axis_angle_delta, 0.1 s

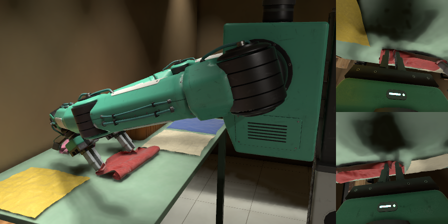R 594 -213 23, -67 0 -74, 0 -100 0, 18. L 611 -20 24, -63 -1 -77, 2 -100 -1, 17. Base. Camera -11 852 489, 37 -89 -26, -92 -38 -1

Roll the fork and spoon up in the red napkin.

right position: 1.2 0.0 0.7; rotation: 0.00 -1.00 0.00 5.3
left position: 1.1 -0.1 0.7; rotation: 0.00 -1.00 0.00 5.2
base: 0.0 0.0 0.0
